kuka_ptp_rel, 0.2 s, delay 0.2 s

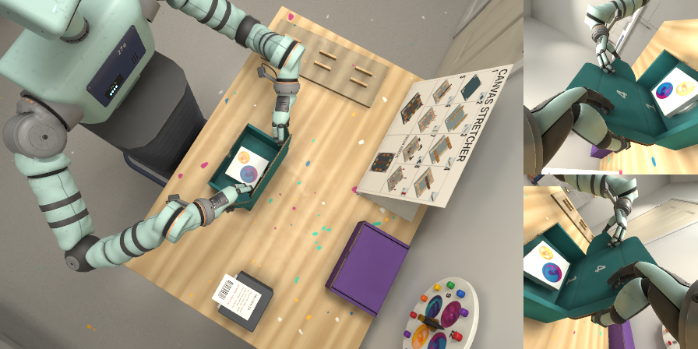R joints 45 49 -22 114 91 -73 -1, 513 -121 1023, 37 17 -91, 32 90 30, 52, tips 11 6 104, 18 71 105, 3 70 105. L joints 43 25 -7 109 92 -98 -5, 521 92 1024, 35 -22 -91, -24 92 -31, 53, tips 11 -5 104, 17 -71 106, 4 -70 105. Torso joints 252. Base. Camera 608 -183 1902, -9 17 -98, 86 50 1

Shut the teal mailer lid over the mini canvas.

R: PTP_REL {A1 1.93, A2 -2.72, A3 -2.06, A4 -0.14, A5 -2.98, A6 -2.26, A7 4.15}
R: GRIP(48.3)
R: SET_thumb({thumb_x 1.6, thumb_y 2.2, thumb_z 0.9})
L: PTP_REL {A1 1.15, A2 -2.17, A3 -2.20, A4 -0.04, A5 -3.53, A6 -0.45, A7 2.75}
L: GRIP(41.5)
L: SET_thumb({thumb_x -0.6, thumb_y 10.9, thumb_z 1.0})
L: SET_index({index_x 0.0, index_y -7.0, index_z 0.8})
L: SET_middle({middle_x 0.0, middle_y -5.2, middle_z 0.8})
